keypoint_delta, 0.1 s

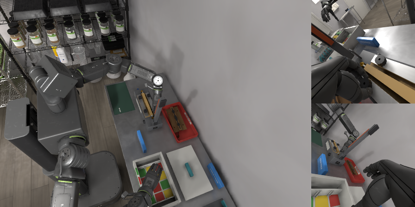R 42 937 266, 17 89 42, 34 -45 83, 81, tips 13 -11 103, 18 89 104, 3 89 105, -11 90 102, -24 88 86. L 63 1044 734, 0 100 1, 2 -1 100, 18, tips 14 -25 104, 20 -55 105, 5 -55 105, -9 -36 47, -18 -35 43. Base. Camera 1978, 5 80 59, 100 -7 0

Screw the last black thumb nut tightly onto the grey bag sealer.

R499500500t500500500i500500500m500500500r500500500l500500500 L500500500502500503499499495t500500500i500498500m500498500r500500500l500500500 B500500500
